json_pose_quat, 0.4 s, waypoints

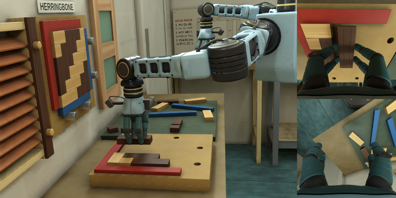R 493 -195 249, 0 0 -100, 0 100 0, 112, tips 19 -66 131, 19 66 131, -19 66 131, -19 -66 131. L 321 531 93, 0 0 -100, 47 -88 0, 31, tips 18 24 131, 19 -23 131, -19 -24 131, -19 23 131. Base. Camera -368 1252 462, 64 -73 -24, -76 -64 -7
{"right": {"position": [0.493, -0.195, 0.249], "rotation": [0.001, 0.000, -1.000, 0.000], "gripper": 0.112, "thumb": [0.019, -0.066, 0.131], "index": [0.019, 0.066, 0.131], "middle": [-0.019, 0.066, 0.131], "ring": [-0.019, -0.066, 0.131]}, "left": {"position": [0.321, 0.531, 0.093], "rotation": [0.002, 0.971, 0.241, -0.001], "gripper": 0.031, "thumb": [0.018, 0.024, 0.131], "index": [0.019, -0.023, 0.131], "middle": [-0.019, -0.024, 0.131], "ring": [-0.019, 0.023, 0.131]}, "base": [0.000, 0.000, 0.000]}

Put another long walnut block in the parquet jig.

{"right": {"rotation": [0.000, 0.000, -1.000, 0.000]}, "left": {"position": [0.320, 0.530, 0.056], "rotation": [-0.001, 0.970, 0.245, 0.003], "gripper": 0.016, "thumb": [0.018, 0.017, 0.129], "index": [0.019, -0.011, 0.127], "middle": [-0.019, -0.012, 0.127], "ring": [-0.019, 0.012, 0.127]}}
